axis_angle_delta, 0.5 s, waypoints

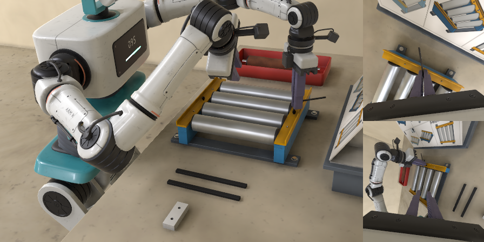R 453 -95 301, 0 71 -71, 0 -71 -71, 22. L 581 121 109, 0 1 -100, 46 -89 -1, 4. Base. Camera 677 -1054 755, -31 80 -51, 95 32 -8

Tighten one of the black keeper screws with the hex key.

right position: 0.0 0.0 0.0
left position: -0.1 -0.8 0.0; rotation: 0.00 0.00 -1.00 66.3; gripper: 0.0
base: 0.0 0.0 0.0
